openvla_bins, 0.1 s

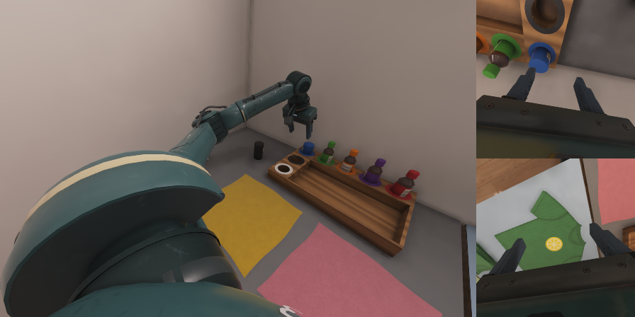R 390 217 -27, 0 81 58, -56 -48 68, 110. L 250 -106 642, 32 60 74, -64 -44 63, 67. Base. Camera 422, 0 -81 -58

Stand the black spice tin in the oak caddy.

128 128 128 128 128 128 255 110 130 131 128 122 124 154 128 128 128
